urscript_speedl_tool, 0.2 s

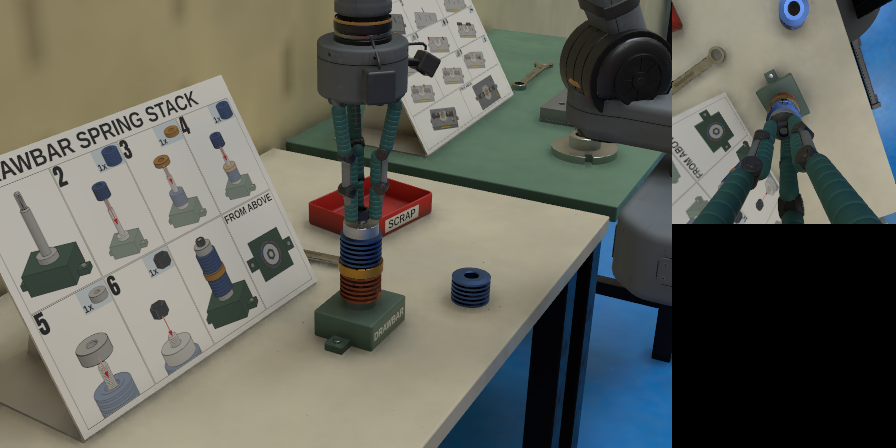R 29 467 1081, 0 100 -1, 97 0 -26, 18. Camera 631, 0 41 91, 100 0 0

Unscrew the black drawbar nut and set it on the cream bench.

speedl(in_tool([0.000, 0.000, -0.002, 0.03, -0.01, -2.08]), a=5)
rq_move(255)
